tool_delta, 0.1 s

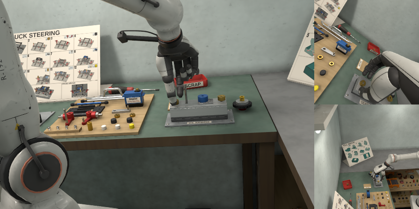R 15 318 951, 2 100 2, 19 -2 98, 39, tips 21 37 177, 33 97 178, 9 97 178, -14 57 94, -31 56 85. Base. Camera 400, -4 34 94, 99 11 0

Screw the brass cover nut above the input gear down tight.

R499499501499502470493t500504500i500496500m500496500r500500500l500500500 B500500500
